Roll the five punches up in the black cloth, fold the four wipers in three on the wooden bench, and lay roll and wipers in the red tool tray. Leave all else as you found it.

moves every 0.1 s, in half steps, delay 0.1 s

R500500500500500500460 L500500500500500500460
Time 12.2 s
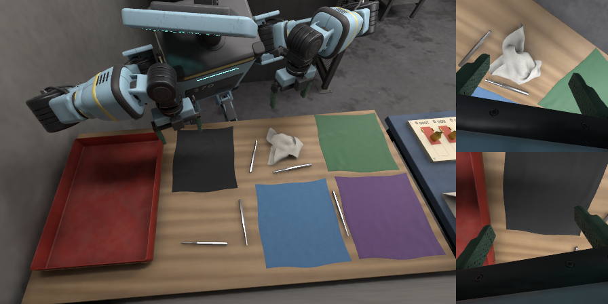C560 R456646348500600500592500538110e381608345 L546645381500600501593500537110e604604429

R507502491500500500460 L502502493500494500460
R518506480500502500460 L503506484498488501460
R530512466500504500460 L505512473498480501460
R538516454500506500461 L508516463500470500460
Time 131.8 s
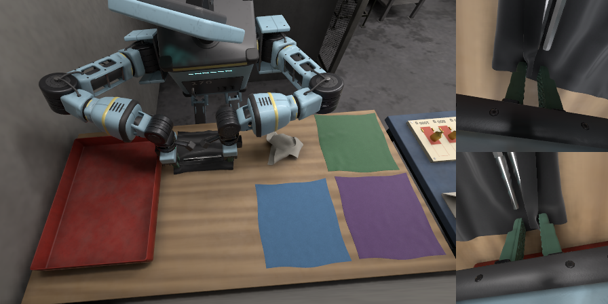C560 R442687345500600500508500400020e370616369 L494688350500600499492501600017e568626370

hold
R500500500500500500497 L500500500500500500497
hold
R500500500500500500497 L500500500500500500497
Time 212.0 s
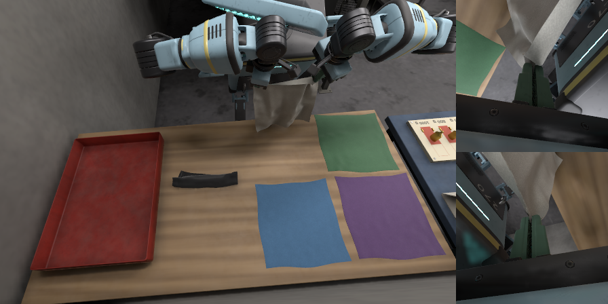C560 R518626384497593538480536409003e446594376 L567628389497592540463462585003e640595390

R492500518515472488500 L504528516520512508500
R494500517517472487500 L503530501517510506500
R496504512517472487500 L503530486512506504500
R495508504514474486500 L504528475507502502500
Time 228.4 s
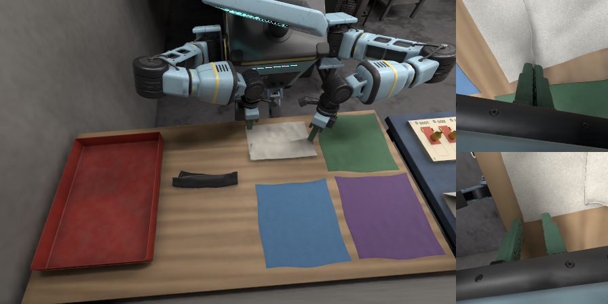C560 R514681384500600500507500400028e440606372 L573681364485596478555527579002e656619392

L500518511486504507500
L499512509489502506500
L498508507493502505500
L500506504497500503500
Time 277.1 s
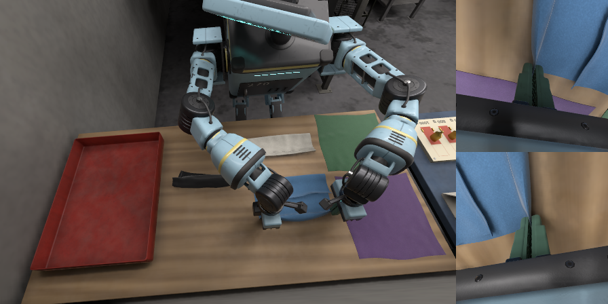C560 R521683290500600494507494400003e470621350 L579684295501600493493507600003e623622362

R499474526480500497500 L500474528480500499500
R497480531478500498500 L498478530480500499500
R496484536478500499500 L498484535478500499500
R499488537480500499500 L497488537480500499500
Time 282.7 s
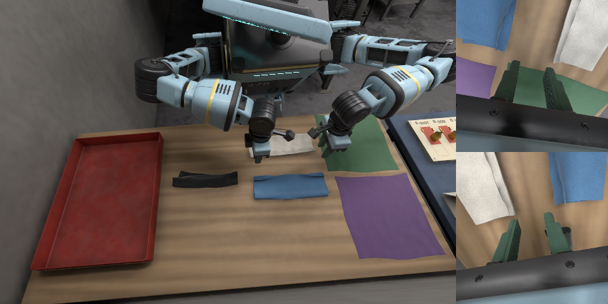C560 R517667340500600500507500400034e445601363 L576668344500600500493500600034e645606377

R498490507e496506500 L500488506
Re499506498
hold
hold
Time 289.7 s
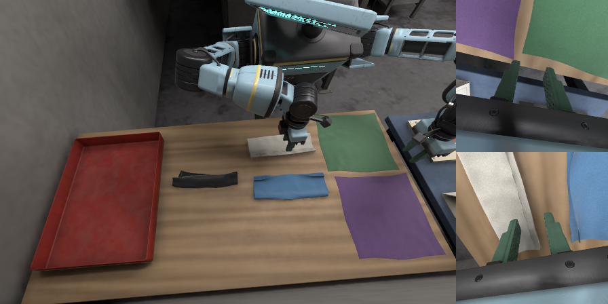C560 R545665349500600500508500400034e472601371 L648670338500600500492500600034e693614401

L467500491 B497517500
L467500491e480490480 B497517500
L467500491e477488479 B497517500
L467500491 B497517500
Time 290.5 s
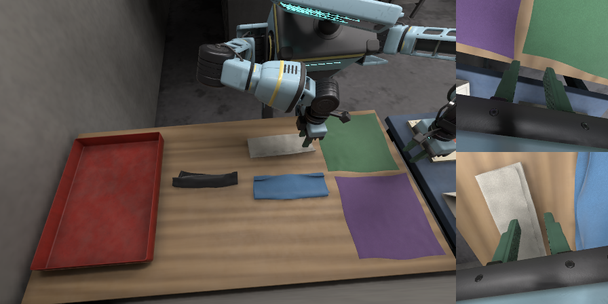C560 R560665353500600500508500400034e486600375 L648670338500600500492500600034e699612396

L469500492 B497517500
L469500490 B497516500
L471500491 B497516500
L469500492 B497515500
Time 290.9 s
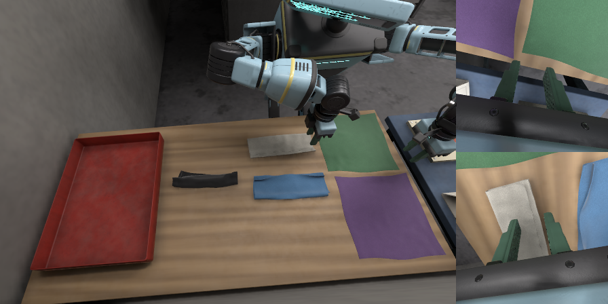C560 R567665355500600500508500400034e493600376 L649670338500600500492500600034e701611394

L471500491 B497515500
L471500491e475490486 B497514500
L472500493 B497514500
L473498495 B498514500
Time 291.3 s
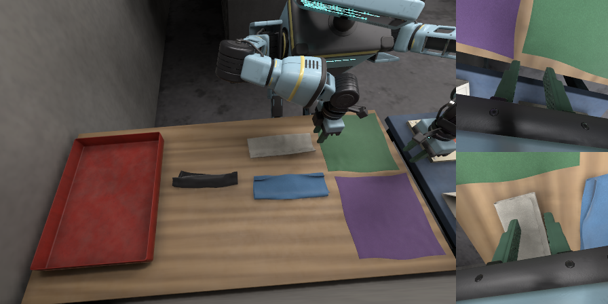C560 R574665356500600500508500400034e500601378 L649670338500600500492500600034e703610393

L475500494 B498513500
L478502491 B498512500
L476500494 B498512500
L476498494 B498512500
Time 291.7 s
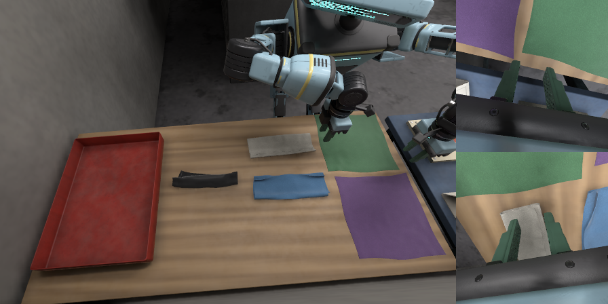C560 R579665358500600500508500400034e506601380 L649670338500600500492500600034e704610391

L479500495 B497511500
L481500494 B498510500
L482500496 B498509501
L483500495 B498508500
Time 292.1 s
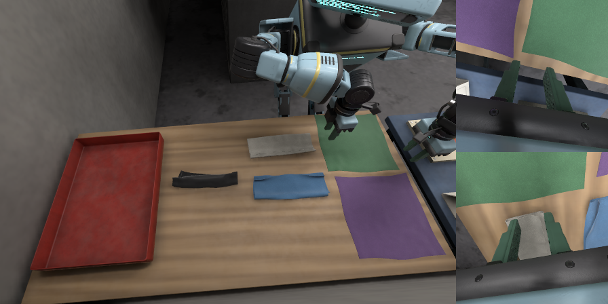C560 R584664359500600500508500400034e510601381 L649670338500600500492500600034e705610391

L485500495 B499507500
L486500497 B499507500
L488502496 B499506500
L490500497 B499505500
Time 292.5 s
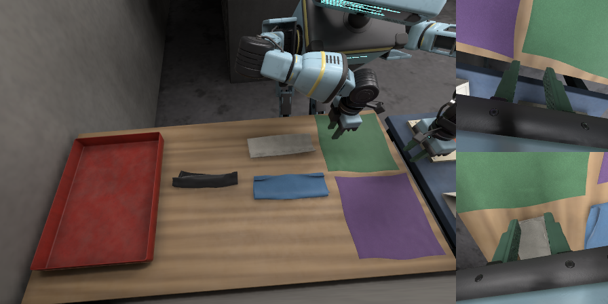C560 R587665360500600500508500400034e514600382 L649670338500600500492500600034e706610390

L491500499 B499505500
L493500498 B499504500
L495500498 B499503500
hold
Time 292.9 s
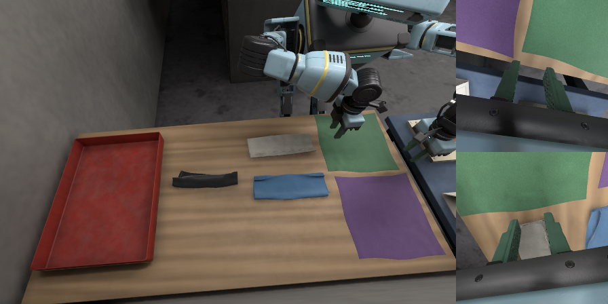C560 R589665361500600500508500400034e516601382 L649670338500600500492500600034e706610390

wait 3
L500500500
hold
hold
R500506487 L500506500
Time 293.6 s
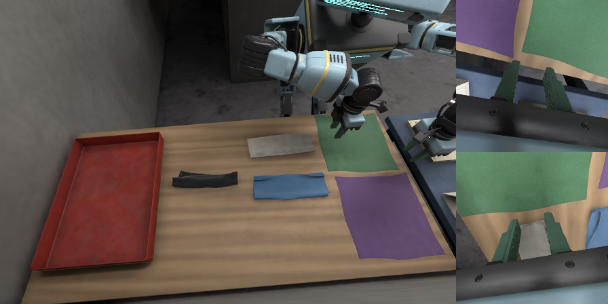C560 R589665361500600500508500400034e516601383 L649670338500600500492500600034e706610390

R499514475500502500500 L497512499500502500500
R499522462 L497520497
R498526454500502500500 L497524497500504500500
R499530451500504500500 L497526499
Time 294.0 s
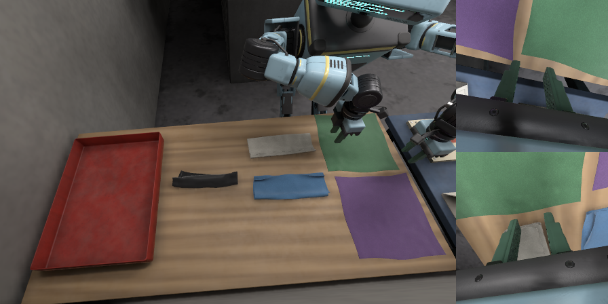C560 R589667356500600500507500400034e517603381 L648673338500600500493500600034e706611389

R499530451 L497524499500502500500
R497532452498502501500 L497524499500504500500
R498532454498502501500 L495524498
R499534464e515518488 L495522498500502500500
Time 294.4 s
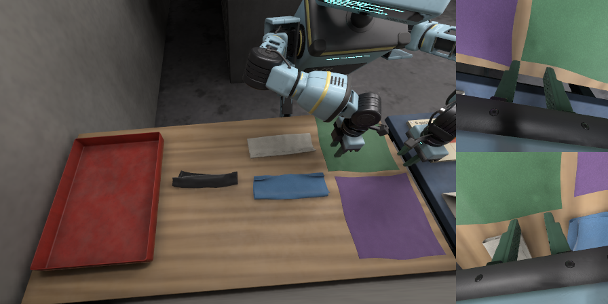C560 R588674345500600500505500400034e520608378 L648678338500600500496500600034e706614388

R499534473e516512490 L497520499500502500500
R499528479e506514493 L497514499500502500500
R499520485e504514494 L497510499
R500510494e501508497
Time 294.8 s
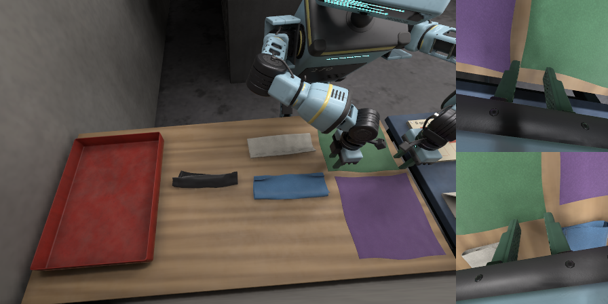C560 R588681338500600500504500400034e523612375 L647682337500600500497500600034e705616387

Re502500499 L500502500
hold
R500500500
L500502500
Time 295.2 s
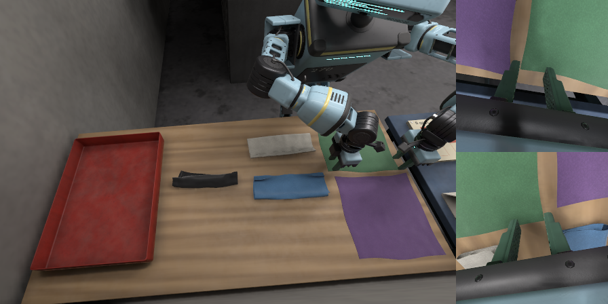C560 R588682337500600500504500400034e523612375 L647683337500600500497500600034e705616387

R500506500 L500506500
R500510500502500499500 L500510500502500499500
R502514499504502500500 L500514500504500500500
R501518497 L500516500
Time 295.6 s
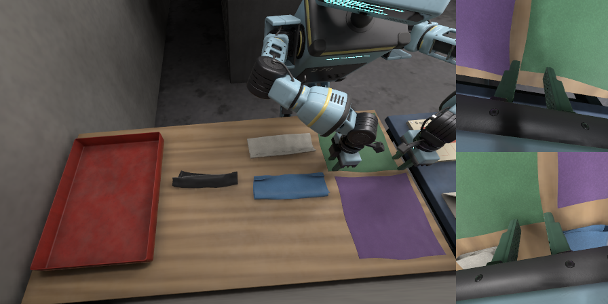C560 R588683337500600500504500400034e523613375 L647684337500600500497500600034e705617387

R501520497503500501500 L502518499503500501500
R499518498503500501500 L502518499
R500514500502500499500 L500516500502500499500
R500510500502500499500 L500510500502500499500
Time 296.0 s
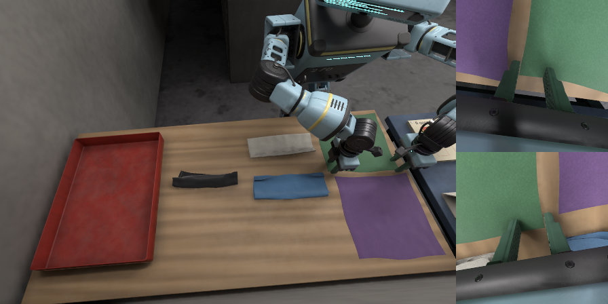C560 R589687337499600503503503400034e525616374 L647688337499600503497497600034e704620386

hold
hold
L500504500
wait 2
R502504499500500500497 L500506500500500500497
R502504499500500500497
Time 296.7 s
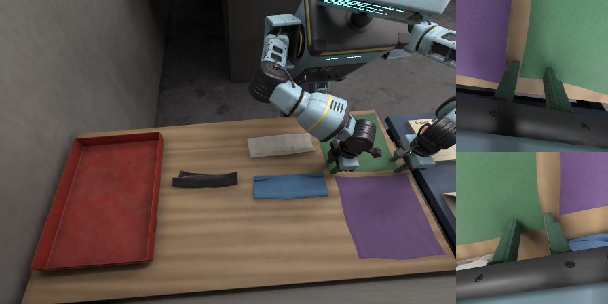C560 R588688337500600504503504400034e525616373 L647689337500600503497496600034e704620386

R500504500500500500497 L499506498500500500497
hold
R499504498500500500497 L501506497500500500497
hold
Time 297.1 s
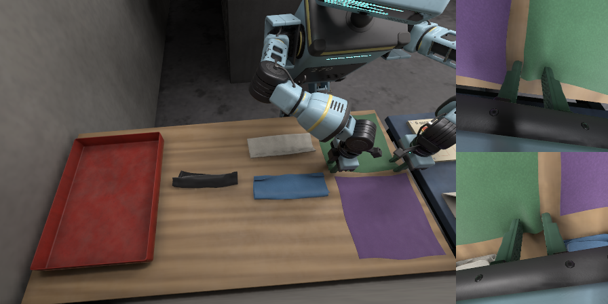C560 R589688337500600504503504400028e525616373 L647689337500600504497496600029e704620386

R499504498500502500497 L501506497500500500497
hold
R499504498500500500497 L501506497500500500497
hold
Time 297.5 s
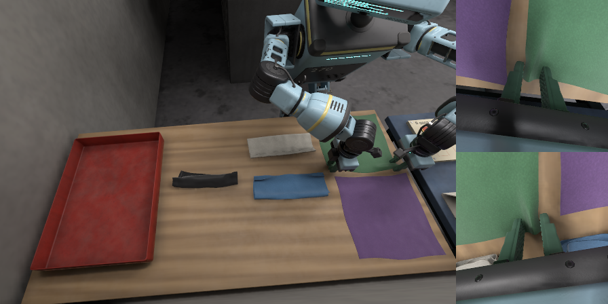C560 R589688337500600504503504400023e525616373 L647689337500600504498496600024e704620385

R499506498500500500497 L502506499498500501497
hold
R499506498500500500497 L501506497500500500497
hold
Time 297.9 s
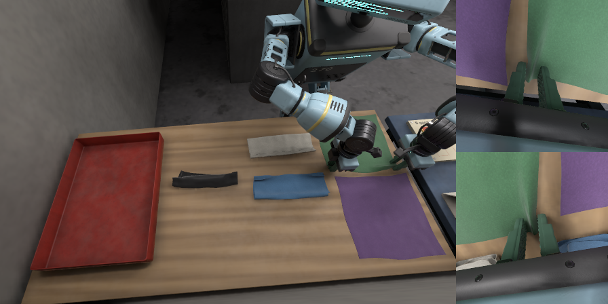C560 R589688337500600504503504400017e525616373 L647689338499600504498496600018e704620386

R499506496500500500497 L501506497500500500497
hold
R499506498500500500497 L501506497500500500497
hold
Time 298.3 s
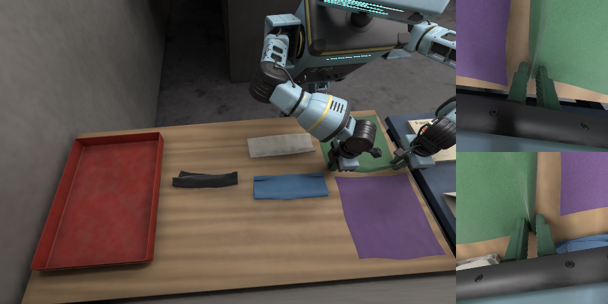C560 R589688337500600504503504400012e525617373 L647689338499600504498496600013e704620386

R499506498498500501497 L501506497500500500497
hold
R499506498500502500497 L502506499500500500497
hold
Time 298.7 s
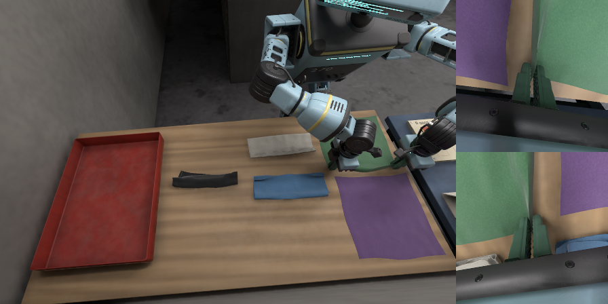C560 R589688337500600504504504400005e525616373 L647689337499600504498496600006e704620385

hold
hold
hold
R499506498500500500506 L502506499500500500506
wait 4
R501498502496500500500 L501498502496500500500
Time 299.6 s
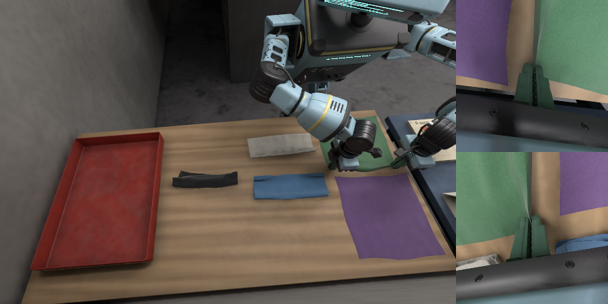C560 R589688337500600504503504400003e525616373 L647689337499600504498496600003e704620386

R500488506491500499500 L502488506491500499500
R500476511487500499500 L502476510487500499500
R501468515485502499500 L501466515485502499500e520466518
R502466518483502500500 L501466519482502498500
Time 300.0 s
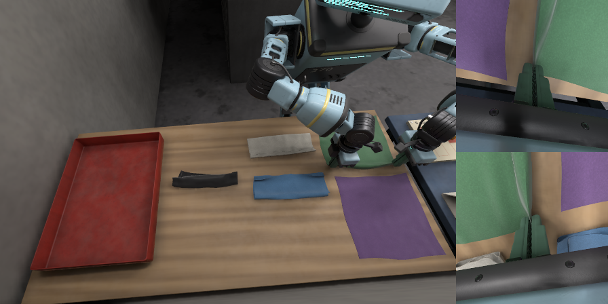C560 R589684339500600496503496400003e523614375 L647686339500600496498504600003e706618387

R501470521482500498500 L499470522482500498500
R500474523482500498500e482466520 L501474525482500498500
R499478526482502498500 L500478528483502500500
R500482530482502498500 L500482530483502500500
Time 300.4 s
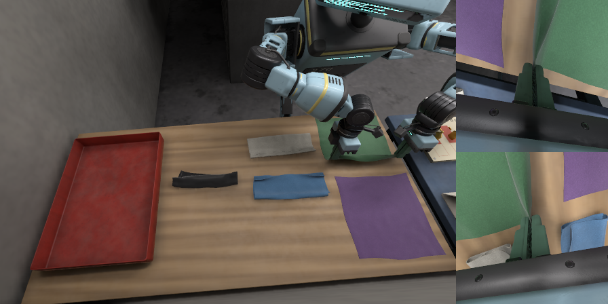C560 R589678343501598482502482402003e519607378 L647679344501598482499518598003e711611392

R499488532482502498500 L501488532482500498500
R500492534482500498500 L499492532482500498500
R500494534482500498500e488494509 L499496532482500498500
R500500534483502500500e487508500 L500500534482500498500
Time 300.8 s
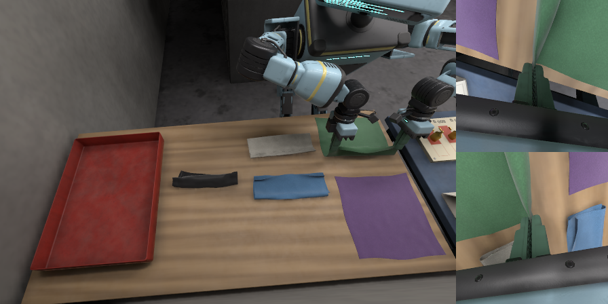C560 R589676351503595469500469405003e516602382 L647677351502595469500531595003e715607396

R500506534485502499500e493510498 L500504534484502497500
R500510534484500497500 L499508532484502497500
R499512532484500497500 L499514532485500499500
R498516530485502499500 L499518532485500499500
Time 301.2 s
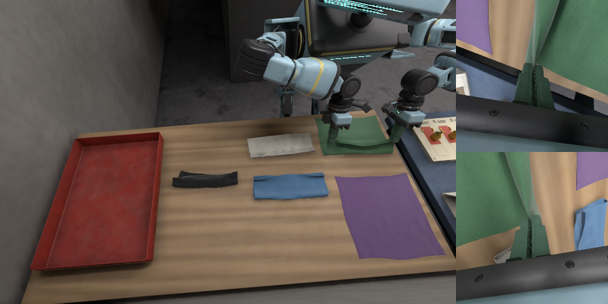C560 R589677358504590457499457410003e514603382 L647678358503590457501543590003e717606398

R500520528487502499500 L500520528487500499500
R500522523489500500500 L500522523490500497500e493502492
R501520521491500499500 L501520519493500498500e491502493
R501516515 L501516515493502498500
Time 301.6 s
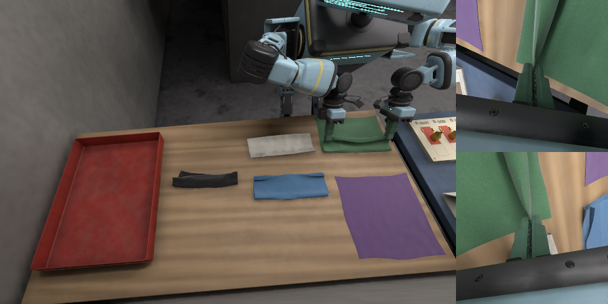C560 R589681364504585448498448414003e516604381 L647682364504586449502551586003e717606397

R500512511496500500500 L500512511496502500500
R500506506 L500506506498500501500
L501502502
hold
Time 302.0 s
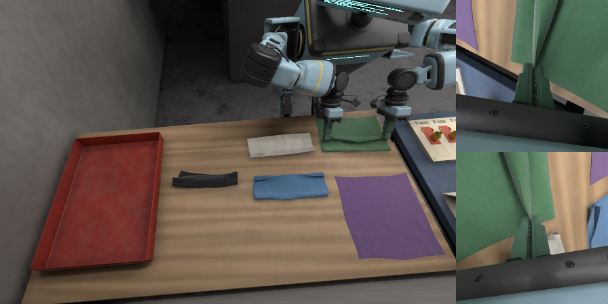C560 R589683366504584446498446416003e518606379 L647684366504584446502554584003e716607396

hold
R500500500502500499531 L498500501502500499531
R501500502504500500500 L499500503504500500500
R499498503507500502500 L499498503506500500500
R499498503509500501500 L501498502506500500500
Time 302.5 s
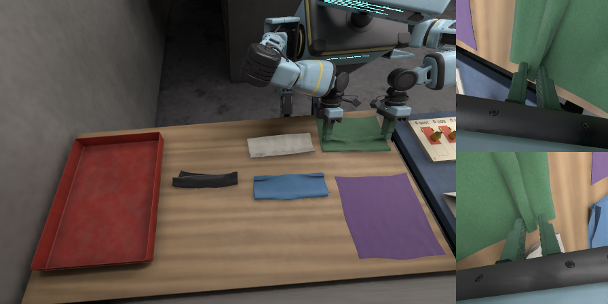C560 R589683366504585447498447415026e518606379 L647684366504585447502552585021e716607396

L501498502506500500500
R501500502504500500500 L501500502504500500500
L501500502503500501500
L500500500
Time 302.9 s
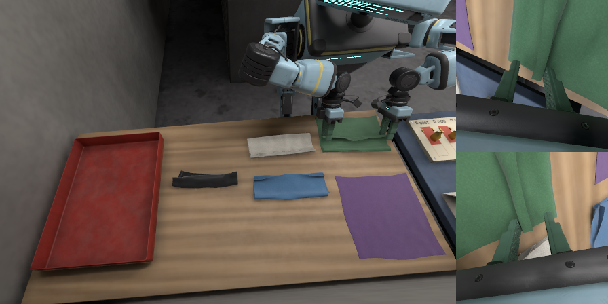C560 R589683366504587451498451413034e517605380 L647684367504587451502549587034e716607397

hold
hold
R500502500506500500500 L500502500506500500500
R500504500513500501500e495494504 L500504500515500501500
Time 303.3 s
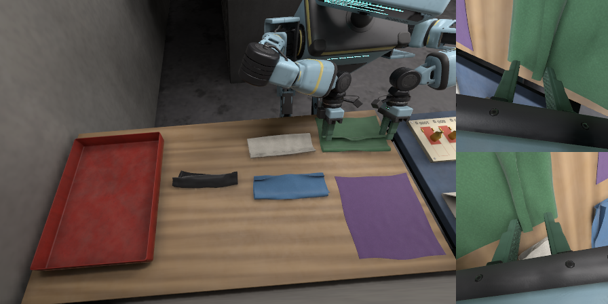C560 R589683367504588452498452412034e517605380 L647684367504588452502548588034e717607397

R500504500522502502500 L500504500522500501500
R501504502527500503500 L498506501526500501500
R501504502528500500500 L498506501529500502500
R501506502528500500500 L499506503529500504500e502504499
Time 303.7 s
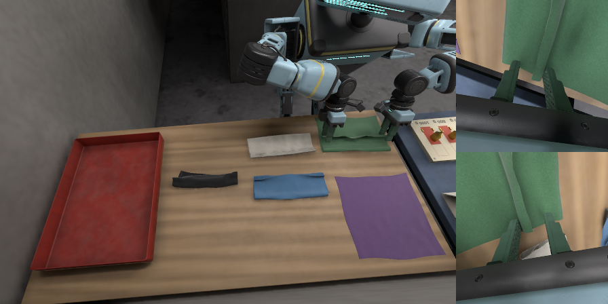C560 R589684367502595468499468405034e516605380 L647685367503595468502532595034e717608397

R501506504529500502500 L500506504529500504500
R502506506529500502500 L500506506527500503500
R501508508529500502500 L501508508527500503500
R500508511527500503500 L500508511526500501500
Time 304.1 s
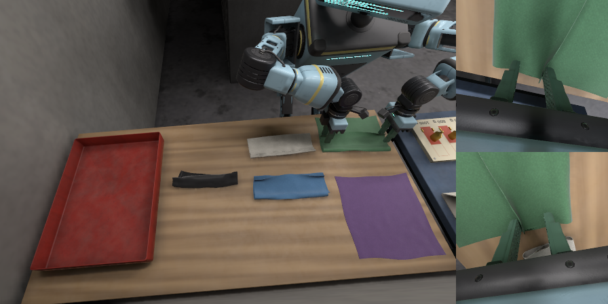C560 R589685368501599489499489401034e515609379 L647686368500599489501511599034e717610396

R500506513518500502500 L500506513517500500500
R499502513 L499502515
R499500515 L502500516502500499500
R499500515 L501498515
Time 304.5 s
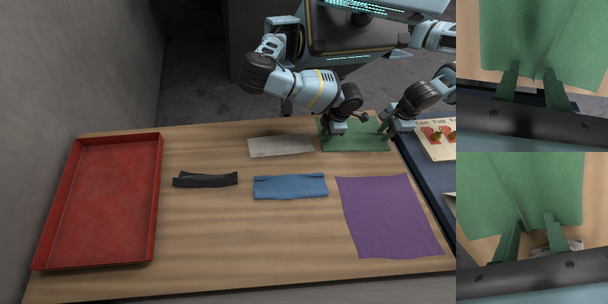C560 R589686371500600500499500400034e516611378 L647687371500600500501500600034e717612395

R501498515 L500498513
R500496513 L500498513
R501496515 L501496515
R499498513 L501496515
